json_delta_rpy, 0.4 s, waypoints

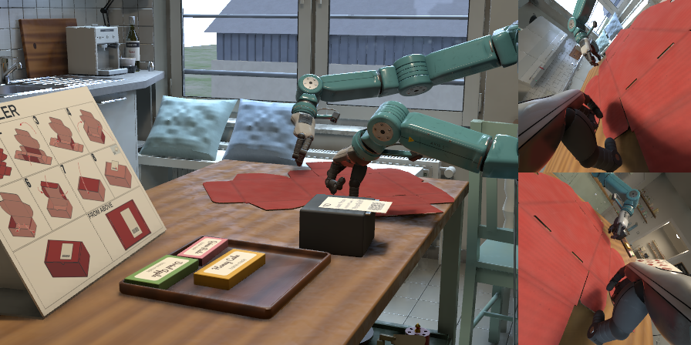R 653 -220 866, 24 11 -97, 10 99 13, 27, tips 16 18 106, 16 76 108, 7 43 74. L 608 122 866, 26 -4 -97, -35 93 -13, 27, tips 16 -18 106, 16 -76 108, 6 -43 74. Base. Camera 873 1628 1253, -6 -98 -21, -100 7 0

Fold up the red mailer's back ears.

{"right": {"position": {"x": 0.0, "y": 0.7, "z": -13.6}, "rotation": {"roll": -0.1, "pitch": 0.0, "yaw": -0.1}, "thumb": {"thumb_x": -0.1, "thumb_y": -0.2, "thumb_z": 0.0}, "index": {"index_x": -0.4, "index_y": 0.3, "index_z": 0.1}, "middle": {"middle_x": 0.0, "middle_y": 0.0, "middle_z": 0.1}}, "left": {"position": {"x": -0.1, "y": -2.3, "z": -12.8}, "thumb": {"thumb_x": -0.2, "thumb_y": -0.1, "thumb_z": 0.8}, "index": {"index_x": -0.1, "index_y": -0.2, "index_z": 0.0}, "middle": {"middle_x": 0.0, "middle_y": 0.0, "middle_z": 0.1}}, "base": {"forward": 0.0, "left": 0.2, "turn_left": 0.0}}
